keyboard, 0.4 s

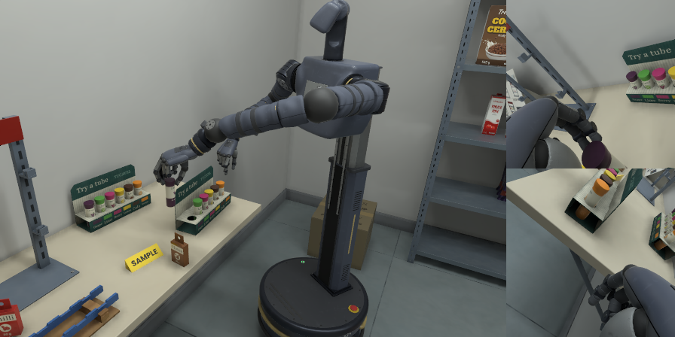R -83 659 1530, 0 100 0, -44 0 -90, 34, tips 15 13 124, 15 80 125, 7 43 75, -10 40 66, -21 39 59. L -242 486 1028, -23 97 3, 95 22 22, 26, tips 15 -23 124, 24 -65 125, 6 -65 125, -10 -43 56, -22 -42 51. Base. Camera 1502, 1 39 92, 100 -4 0

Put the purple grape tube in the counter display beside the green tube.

L> d43 f15 w53 e13 x14
